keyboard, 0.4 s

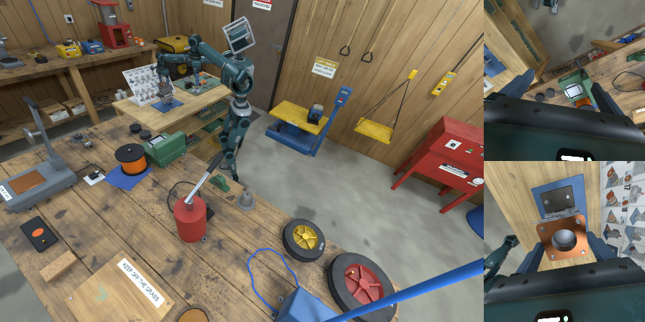R -584 808 1733, 0 100 0, -82 0 57, 83. L -221 536 1251, 0 100 0, 25 0 -97, 110. Base. Camera 1887, 8 69 72, 99 -12 0

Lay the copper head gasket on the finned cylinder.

R> f4 x10
